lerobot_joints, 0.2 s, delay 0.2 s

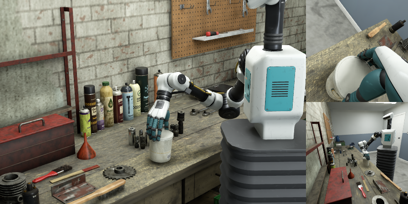R joints 6 41 129 73 -93 -31, 370 -241 123, -1 -2 -100, 38 92 -2, 96, tips 15 -6 125, 22 107 124, 4 107 125, -13 101 123, -27 100 105. Torso joints 442. Camera 389 1500 783, 1 -96 -29, -100 -1 -2
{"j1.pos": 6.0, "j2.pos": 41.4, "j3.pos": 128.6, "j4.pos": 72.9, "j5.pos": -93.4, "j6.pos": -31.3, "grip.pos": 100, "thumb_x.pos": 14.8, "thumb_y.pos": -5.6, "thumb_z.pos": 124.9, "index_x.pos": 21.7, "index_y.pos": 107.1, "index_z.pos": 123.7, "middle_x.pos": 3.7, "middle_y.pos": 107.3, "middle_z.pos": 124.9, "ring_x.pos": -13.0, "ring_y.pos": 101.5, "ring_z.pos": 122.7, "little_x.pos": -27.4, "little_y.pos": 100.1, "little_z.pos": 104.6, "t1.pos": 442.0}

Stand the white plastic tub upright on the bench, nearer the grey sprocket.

{"j1.pos": 4.9, "j2.pos": 40.4, "j3.pos": 127.6, "j4.pos": 72.9, "j5.pos": -93.7, "j6.pos": -34.9, "grip.pos": 87, "thumb_x.pos": 16.2, "thumb_y.pos": 43.5, "thumb_z.pos": 123.6, "index_x.pos": 19.8, "index_y.pos": 79.4, "index_z.pos": 129.0, "middle_x.pos": 4.4, "middle_y.pos": 92.6, "middle_z.pos": 126.1, "ring_x.pos": -11.9, "ring_y.pos": 96.1, "ring_z.pos": 123.6, "little_x.pos": -27.7, "little_y.pos": 101.5, "little_z.pos": 103.7, "t1.pos": 442.0}
